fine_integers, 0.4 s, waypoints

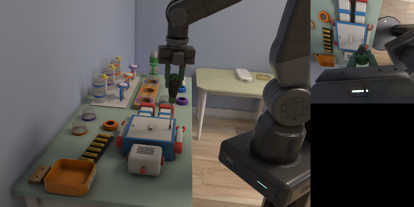R 280 -262 254, 0 0 -100, -89 45 0, 31. Base. Camera 776 386 585, -49 -75 -45, -85 53 4
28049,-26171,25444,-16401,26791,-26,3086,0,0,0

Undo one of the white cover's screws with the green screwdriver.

27730,-26156,25034,-26749,16514,-24,2132,-21,-11,0
